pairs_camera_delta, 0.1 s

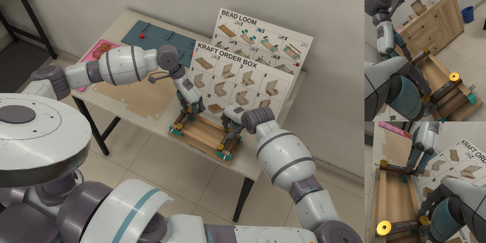R 198 29 1348, 4 52 85, -38 -78 50, 18, tips 19 38 153, 35 77 155, 9 76 153. L 33 -52 1405, 6 53 85, -77 -52 37, 19, tips 25 -37 154, 34 -76 154, 8 -77 154. Base. Camera 2068, -5 -53 -85

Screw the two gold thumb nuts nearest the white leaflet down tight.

R: position x=+0 y=+0 z=+0 rotation rx=-0.8 ry=-5.9 rz=-10.4 grip=+10 thumb thumb_x=+2 thumb_y=-5 thumb_z=+0 index index_x=-1 index_y=+5 index_z=+0 middle middle_x=+0 middle_y=+7 middle_z=+1 | L: position x=-2 y=+1 z=+1 rotation rx=-0.8 ry=-6.9 rz=-9.8 grip=+9 thumb thumb_x=-3 thumb_y=+4 thumb_z=-1 index index_x=+0 index_y=-4 index_z=+0 middle middle_x=+0 middle_y=-6 middle_z=+0 | base forward=+0 left=+0 turn_left=+0.0
